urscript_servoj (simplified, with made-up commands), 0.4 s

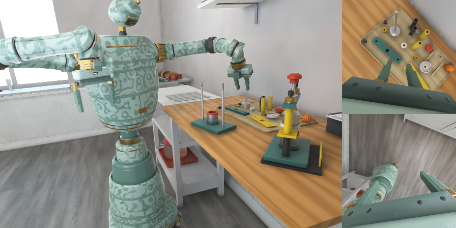R joints 135 81 -118 134 -116 113 -165, 326 -335 1080, 1 0 -100, 0 -100 0, 110. L joints 102 43 -101 87 122 -127 1, 532 349 1034, -1 42 -91, 100 6 1, 39. Torso joints 351. Base. Camera 1019 -691 1241, -67 69 -28, 73 68 -7
right: servoj([2.3619, 1.4120, -2.0669, 2.3469, -2.0297, 1.9789, -2.8789])
right: rq_move(0)
left: servoj([1.7878, 0.7579, -1.7567, 1.5185, 2.1295, -2.2131, 0.0091])
left: rq_move(165)
set_torso([0.351])
set_base([0.000, 0.000, 0.0000])

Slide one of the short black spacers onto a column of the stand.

left: servoj([1.6620, 0.8559, -1.7153, 1.4455, 1.7296, -2.1263, -0.3438])
left: rq_move(172)
